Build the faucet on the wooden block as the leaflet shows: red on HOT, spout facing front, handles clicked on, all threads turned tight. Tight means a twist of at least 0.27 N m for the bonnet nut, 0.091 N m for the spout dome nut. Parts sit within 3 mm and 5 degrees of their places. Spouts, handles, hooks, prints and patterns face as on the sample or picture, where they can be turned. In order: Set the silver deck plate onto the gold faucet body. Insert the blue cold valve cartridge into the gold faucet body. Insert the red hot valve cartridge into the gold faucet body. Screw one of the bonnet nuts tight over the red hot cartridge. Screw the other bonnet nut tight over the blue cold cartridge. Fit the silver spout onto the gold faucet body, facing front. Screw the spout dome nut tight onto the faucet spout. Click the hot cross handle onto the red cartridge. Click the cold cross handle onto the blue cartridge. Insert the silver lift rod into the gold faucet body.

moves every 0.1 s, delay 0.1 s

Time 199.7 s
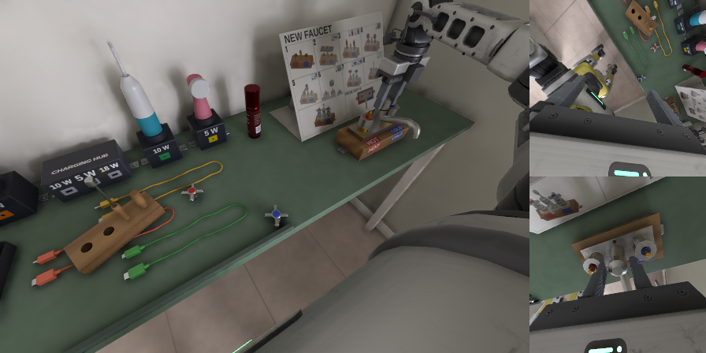C550 R583588390499600499580501561040e594534319 L456490270500600500528500596110e412468224 E470550

R500500500500444501500
R500500500500445501500
R500500500501445501500
R500500500501445501500
R500500500500445501500
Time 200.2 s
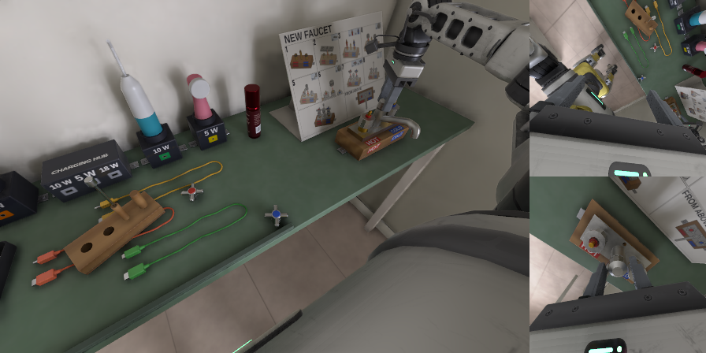C550 R583588390499600500490500599040e594534319 L456490270500600500528500596110e412468224 E470550

R500500500500444500500
R500500500501444500500e501496501
R500500500501445501500
R500500500500445501500
R500501500500452500460
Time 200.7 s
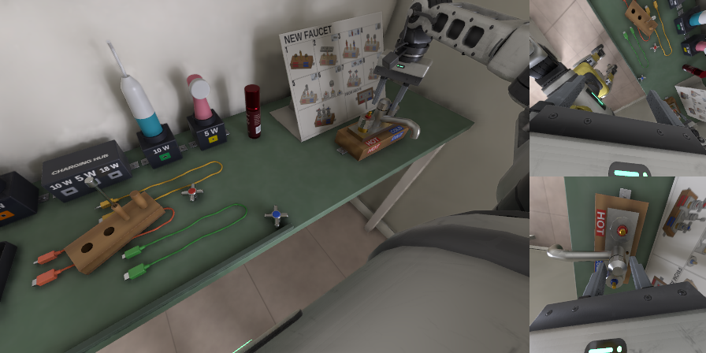C550 R583588390499600500410499543040e594533319 L456490270500600500528500596110e412469224 E470550

R500500500500487500500
R500500500500523500500
R500500500500526500500
hold
hold
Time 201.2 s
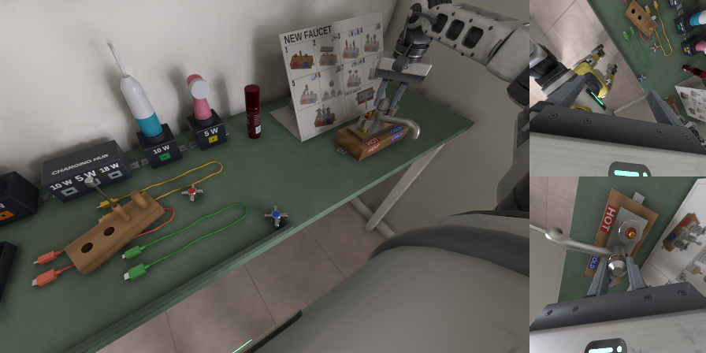C550 R583589390499600500408499540030e594534319 L456490270500600500528500596110e412469224 E470550

hold
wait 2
R500500500500522499500
R500500500499544499500
R500500500499552499500
R500500500499553499500
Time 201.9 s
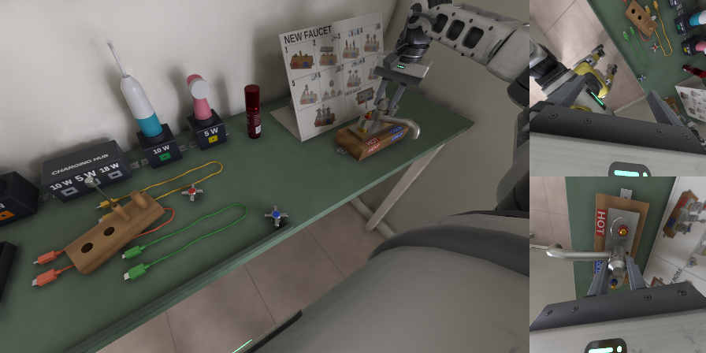C550 R583589390499600500432499573030e594534319 L456490270500600500528500596110e412469224 E470550

R500500500499553499500
R500500500499553499500
R500500500498553499500
R500500500498553499500
R500500500498553499500
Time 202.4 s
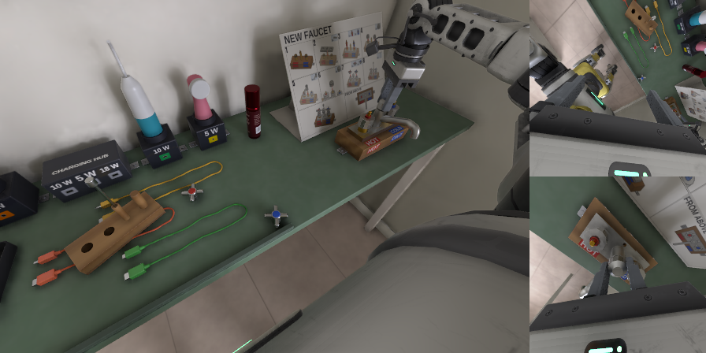C550 R583589390499600501532500595030e594534319 L456490270500600500528500596110e412469224 E470550

R500500500498553500500
R500500500499553500500e499497503
R500500500499553500500
R500500500499554500500
R500500500499554500500
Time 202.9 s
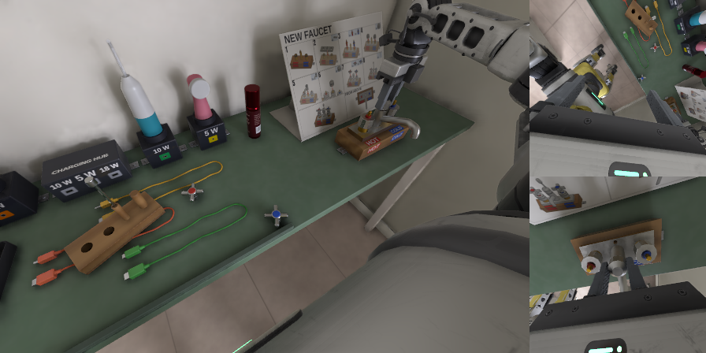C550 R583589390500600500593500536030e594533319 L456490270500600500528500596110e412468224 E470550

R500500500499553500500
R500500500499553500500
R500500500499553500500
R500500500499554500500
R500500500500490500500
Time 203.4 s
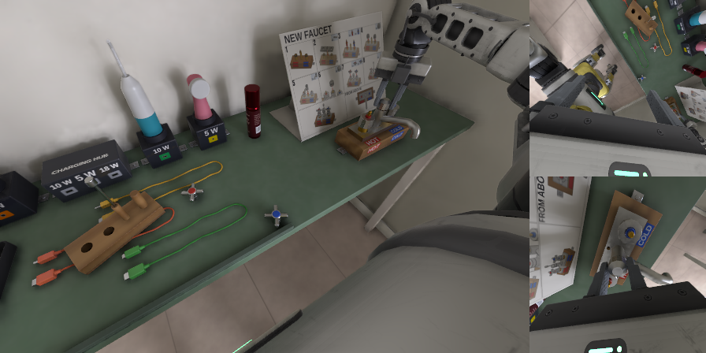C550 R583589390500600500583500444031e594534319 L456490270500600500528500596110e412468224 E470550

hold
hold
hold
hold
R500500500500509500500
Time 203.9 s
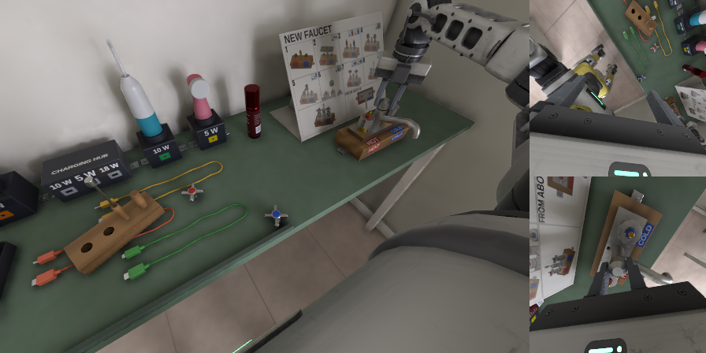C550 R583589390500600500592500460030e594534319 L456490270500600500528500596110e412468224 E470550

R500500500500517500500
R500500500501514500500
hold
R500500500500501500500
hold
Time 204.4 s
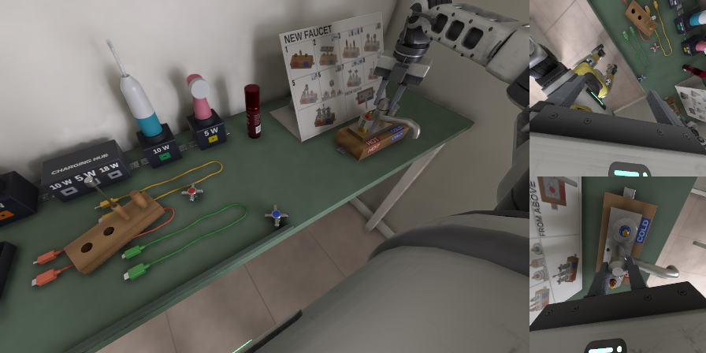C550 R583589390500600500584500445030e594534319 L456490270500600500528500596110e412468224 E470550

hold
R500500500500507500500
R500500500500513500500
R500500500500510500500
hold
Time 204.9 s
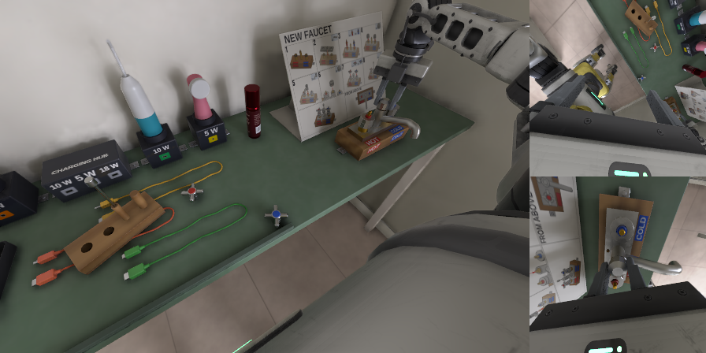C550 R583589390500600500576500436030e594534319 L456490270500600500528500596110e412468224 E470550

hold
R500500500500507500500
R500500500500513500500
R500500500500510500500
hold
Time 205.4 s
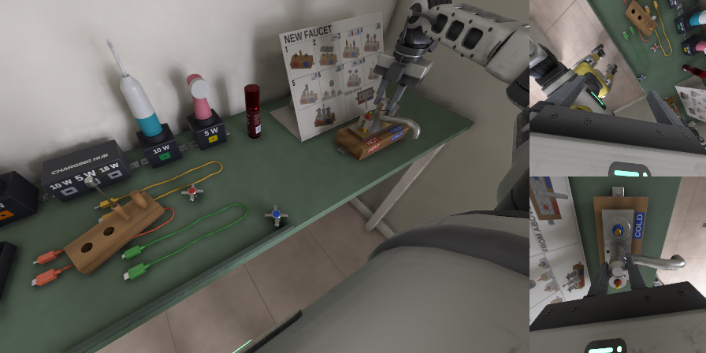C550 R583589390500600500569500427030e594534319 L456490270500600500528500596110e412468224 E470550

hold
R500500500500501500510
hold
hold
hold
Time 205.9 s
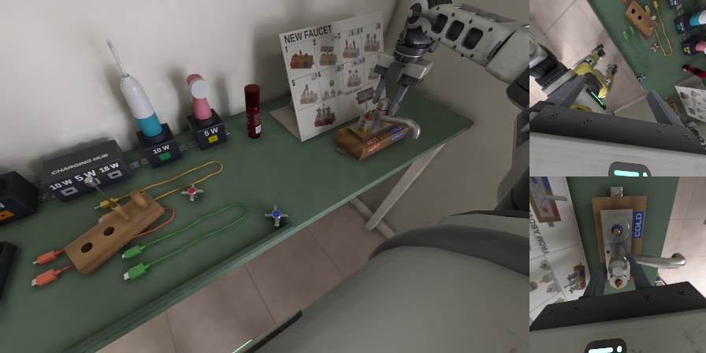C550 R583589390500600500568500427040e594534319 L456490270500600500528500596110e412468224 E470550

R500498500
R500486500
R498472499
R487467494
R473471488500499500500
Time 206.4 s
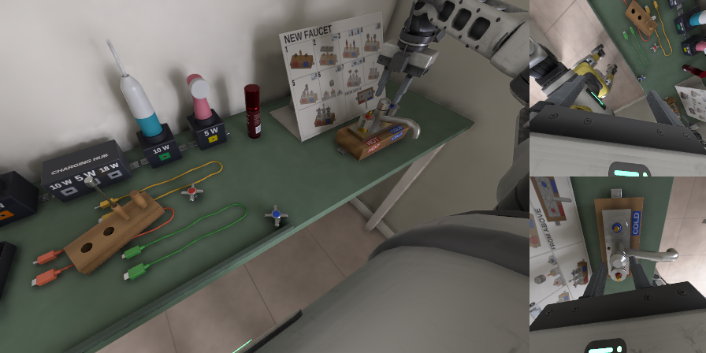C550 R579577389499600500568501427040e595532319 L456490270500600500528500596110e412468224 E470550

R461485482500498499500
R455498479500498500503
R452505478499498500500
R451506478499498500500
R450506477499497500500
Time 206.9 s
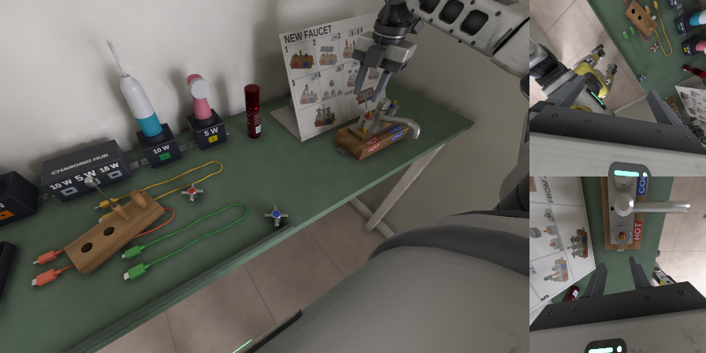C550 R557577379501600500571500429040e595532318 L456490270500600500528500596110e412468224 E470550

R451505477500497501504e493499507
R451505477500498501500
R452505478500498500500
R451506478499497500500
R451505478
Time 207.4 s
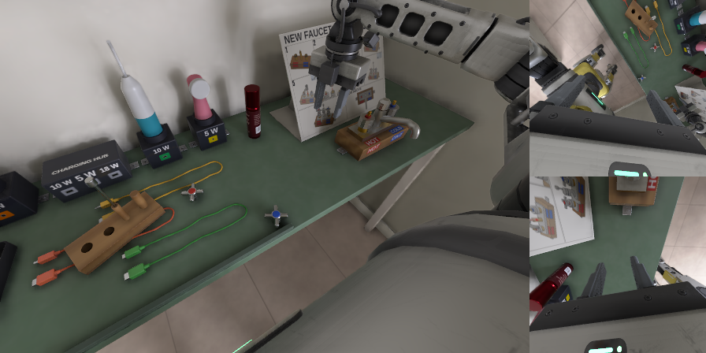C550 R528580365500600500574500433044e589534323 L456490270500600500528500596110e412469224 E470550

R451505478500498500500
R452505478500497500503
R452505478500497500500
R452505478500498500500e467503515
R451505478500498501500e464501514
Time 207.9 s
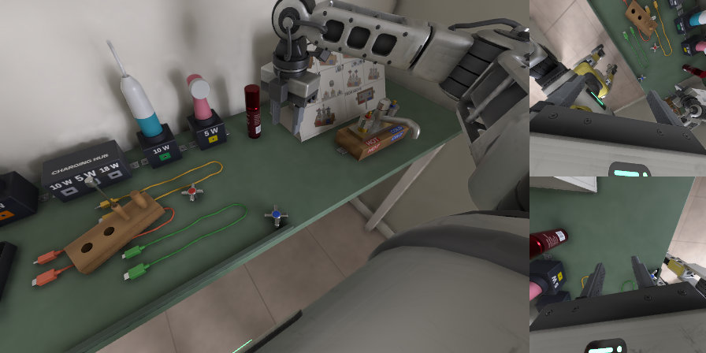C550 R505582354501600500577500436047e573536332 L456490270500600500528500596110e412468224 E470550

R451505478500497501500
R452505478
R452505478500498500503
R451505478500497500500
R451505478500497500504
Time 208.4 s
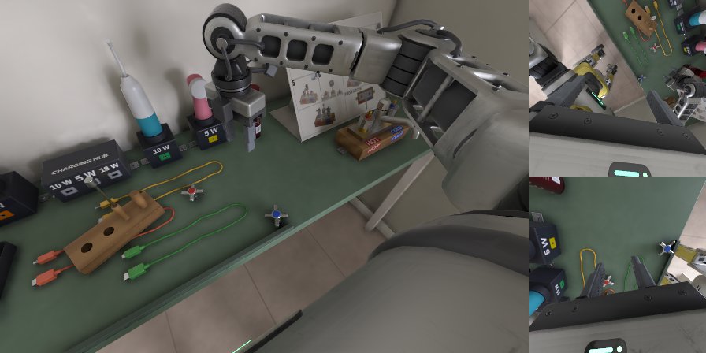C550 R479585342501600500580500439050e550538337 L456490270500600500528500596110e412468224 E470550

R452505478500498500500
R452506478500498500500
R456513479500498501500
R462521482500498501500
R477528490
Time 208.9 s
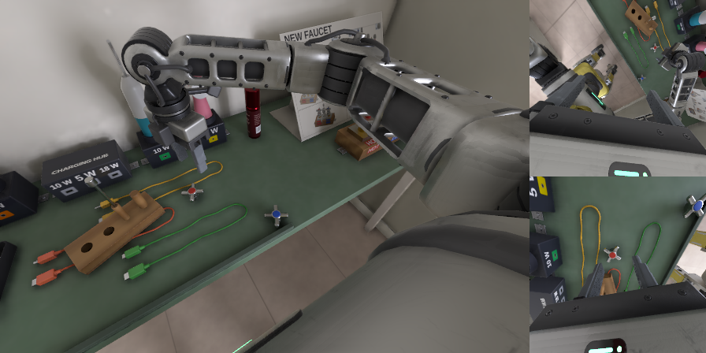C550 R455591330501600500582500442051e527541334 L456490270500600500528500596110e412468224 E470550

R491529496
R499521500
R501510501
R500503501
R500501500
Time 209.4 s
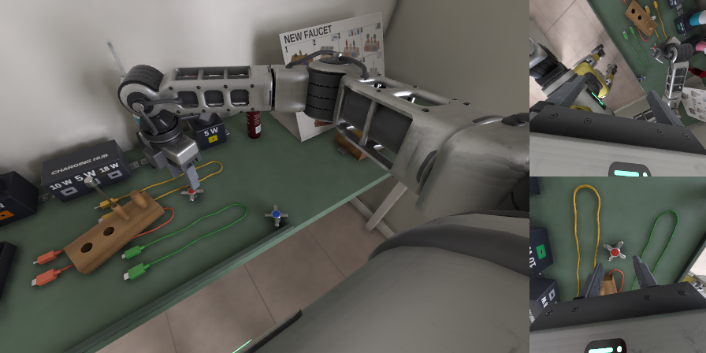C550 R452600330500600500582500443051e525546333 L456490270500600500528500596110e412468224 E470550

hold
hold
hold
R500511503500501500500 Le505503498
R499521506500503500500
R499525504
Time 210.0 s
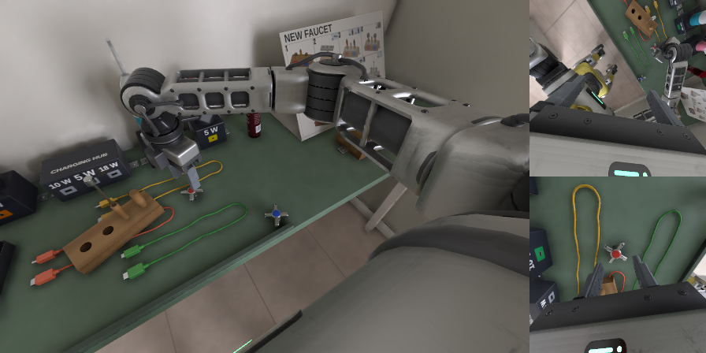C550 R452603331500600500581500441051e525547332 L456488270500600500528500596110e413468223 E470550

R499521502
R500521500
R500519500
R500514500
R500508500
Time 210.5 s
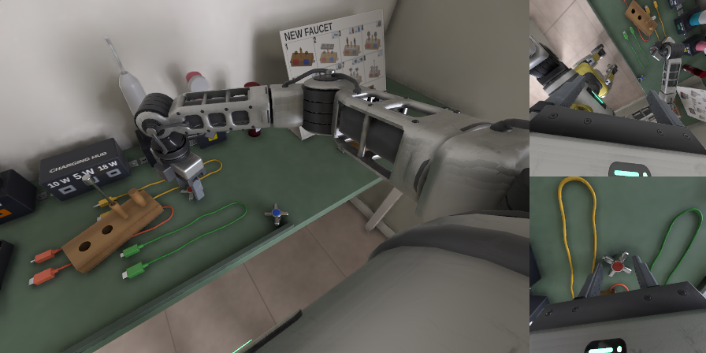C550 R452613331500600500580500441051e524552331 L456488270500600500528500596110e413468223 E470550

hold
hold
R500500500500500500460
R500500500500500500460
R500500500500500500460
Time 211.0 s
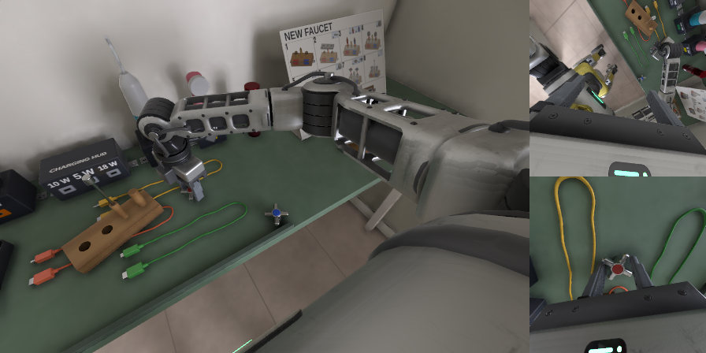C550 R452614331500600500580500441034e524552331 L456488270500600500528500596110e413468223 E470550

R500500500500500500490
R500500500500500500490
R500500500500500500490
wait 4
R502486501
R505472502
R518468508500498500500
R533472514500496500500
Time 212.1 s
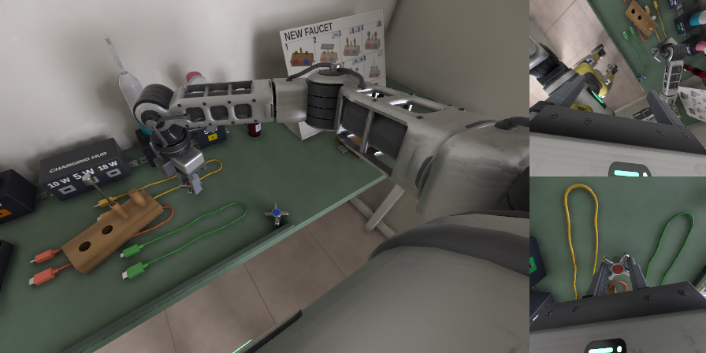C550 R456605333500600500581500442033e528548333 L456488270500600500528500596110e413468223 E470550

R542478519500496500500
R546483520500496500500
R547486520499496499500
R547486520499495499500
R546486520500495500500
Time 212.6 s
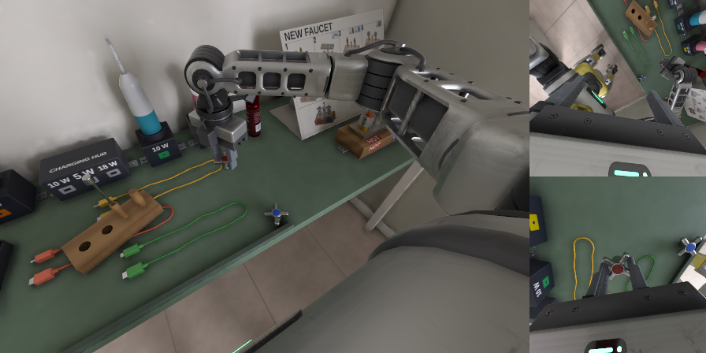C550 R480595343500600500586500448033e551543336 L456488270500600500528500596110e413468223 E470550

R546486520500496500500
R547485520500496500500
R547486520500495499500
R546486520500495499500
R546486520500496500500
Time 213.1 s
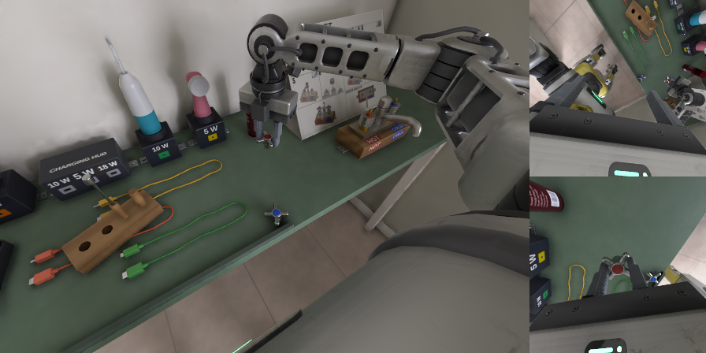C550 R504588354500600500590500456033e573538331 L456488270500600500528500596110e413468223 E470550

R547485520500496500500
R547485520500496500500
R546486520500495500500
R546486520500495500500
R546486521500496500500
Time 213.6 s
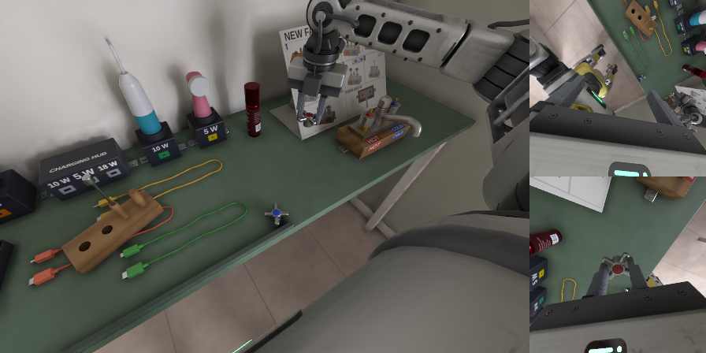C550 R530580365500600500593500464033e588534323 L456488270500600500528500596110e413468223 E470550

R547486521500496500500
R547486520500495499500
R546486520500495499500
R546486520500495500500
R546486520500496500500
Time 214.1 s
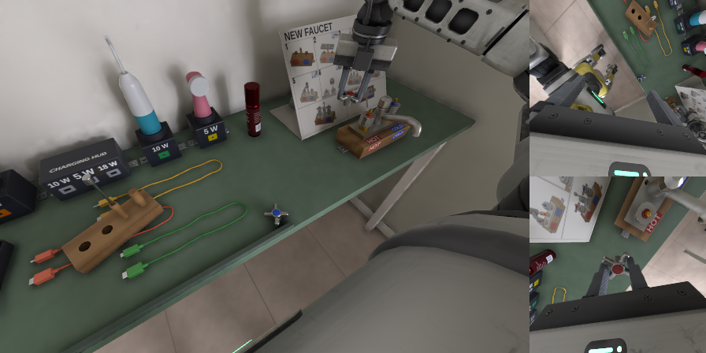C550 R555572376500600500596500472033e595532318 L456488270500600500528500596110e413468223 E470550

R545493520501496500500
R541502518501496499500
R527516512
R511525505
R502521501500499500500
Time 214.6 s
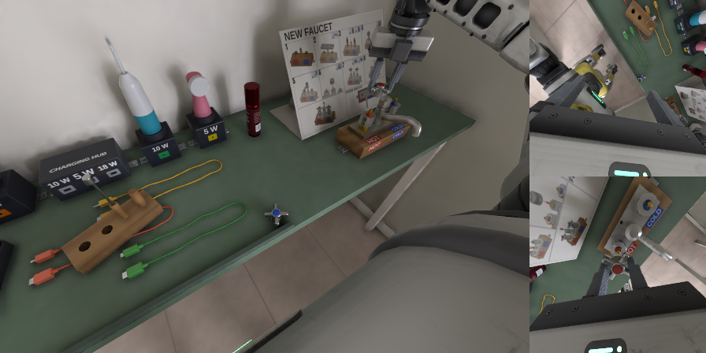C550 R572576384500600500597500476033e597532317 L456488270500600500528500596110e413468223 E470550

R499510500e502498499
R499503500
R500501500
hold
hold
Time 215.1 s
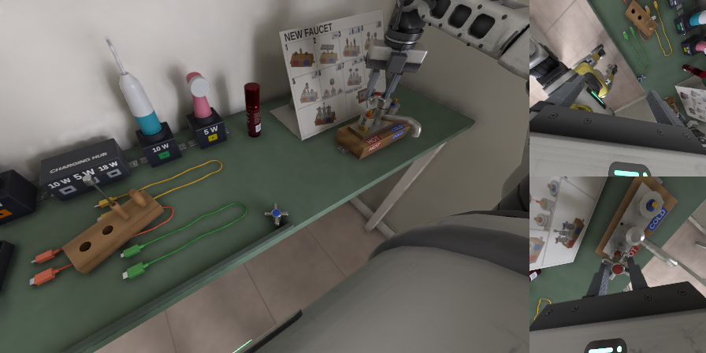C550 R572579384500600500597500477033e597532316 L456489270500600500528500596110e413468223 E470550

hold
R500504499
R500509499500501500500
R500511499
R500511499
R500511500
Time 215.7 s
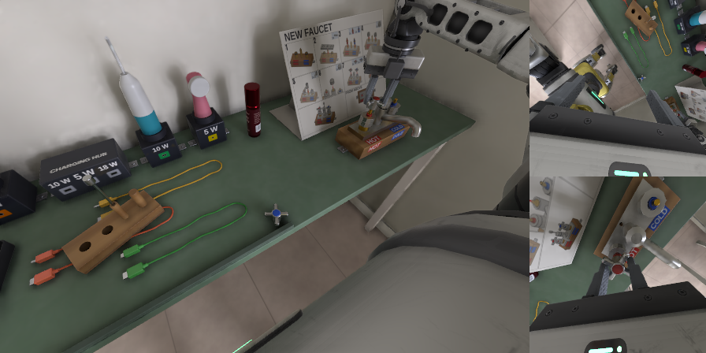C550 R572584383500600500597500476033e598533316 L456489270500600500528500596110e413468223 E470550

R500511500
R500510500
R500510500
hold
R500508500
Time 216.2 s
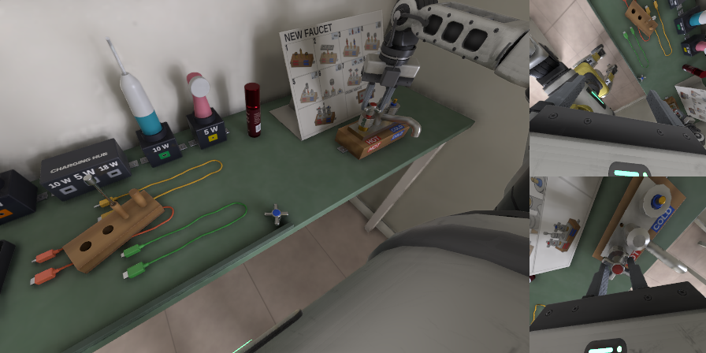C550 R572587384500600501597500476033e598533316 L456489270500600500528500596110e413468224 E470550

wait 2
R500504500
R500501500
R500500500
R500500500500500500510
hold
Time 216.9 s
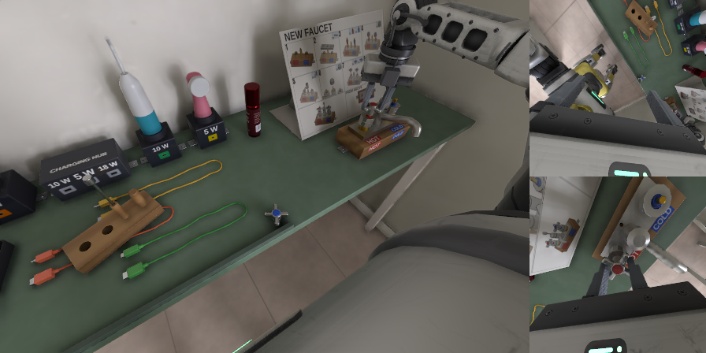C550 R571587383501600501597500476034e598533316 L456489270500600500528500596110e413468223 E470550

hold
hold
R500497500
R500486500
R498474498500499500500
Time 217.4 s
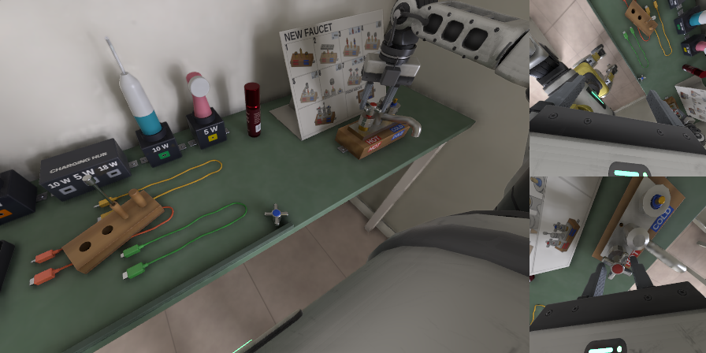C550 R572584383501600500597500476043e598533316 L456489270500600500528500596110e413468223 E470550

R488471489500495501500
R478476478500490500500
R470489469500486500500
R465501464499484500503
R464507462499483500500
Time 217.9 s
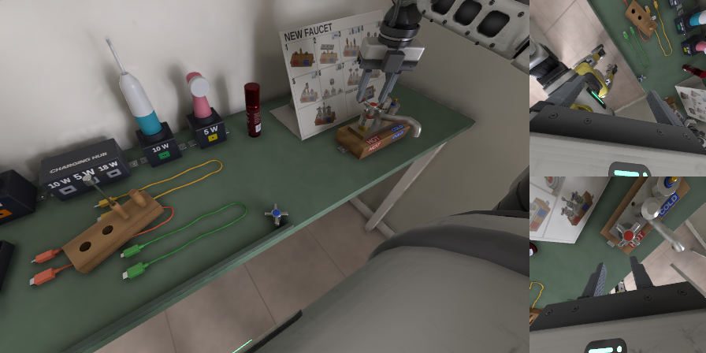C550 R559576371500600501600500495043e601531312 L456489270500600500528500596110e413468223 E470550

R463507463499483500504
R463507463499483500500
R463507462499483501500
R464507462500484501500
R464507463500484500500
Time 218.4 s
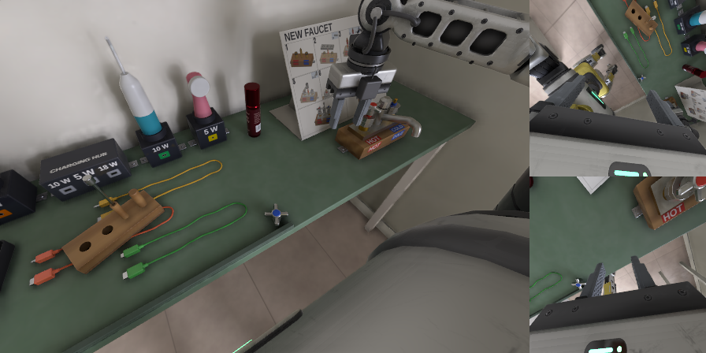C550 R540579351500600501596500526047e601532312 L456489270500600500528500596110e413468223 E470550

R463507463499483500503
R463507463499483500500e486501516
R464507463499483501500
R464506463500484501500
R464507463499484500500
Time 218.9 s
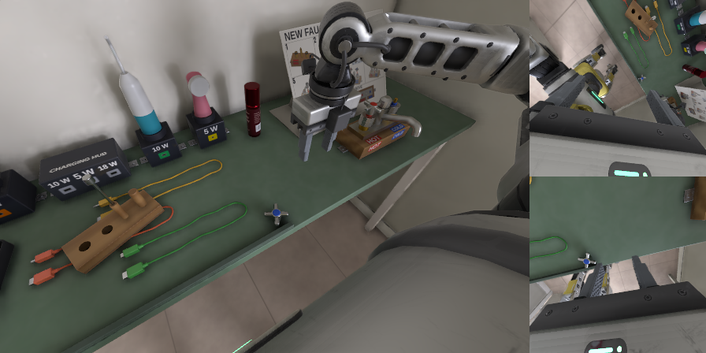C550 R521582331500600501584500555050e592533321 L456488270500600500528500596110e413468223 E470550

R464508464499484500500
R468515467500485500503
R473523472500487500500
R483528483499492500500
R493528493
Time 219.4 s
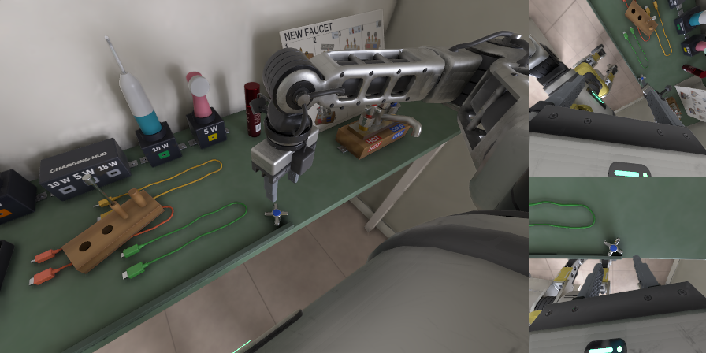C550 R505592315501600500568499573053e576540330 L456488270500600500528500596110e413468223 E470550

R500520499
R501510500
hold
R500501500
hold
